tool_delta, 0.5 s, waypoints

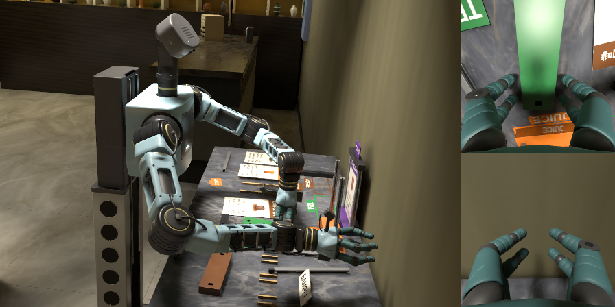R 386 620 1073, 99 3 -11, -11 -1 -99, 33, tips 18 -25 130, 19 25 131, -19 25 131, -19 -25 131. L 217 748 1419, 0 100 0, 29 0 96, 70, tips 19 43 131, 19 -43 131, -19 -43 131, -19 43 131. Base. Camera 782, 2 34 94, 100 -5 0

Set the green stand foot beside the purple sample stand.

R500500500500500500501t500500500i500501500m500500500r500500499 L500500514501499501498t500497500i500503500m500502500r500497500 B500500500
